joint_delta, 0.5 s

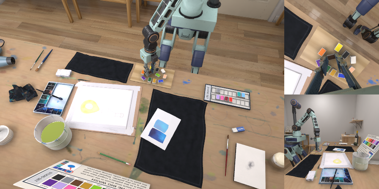R joints -3 42 -30 114 36 34 80, 440 -160 35, -1 0 -100, -75 66 1, 29. Torso joints 327. Base. Camera 1176 5 936, -52 -16 -84, -26 97 -2

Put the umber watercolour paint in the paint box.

R400434473531454524554490
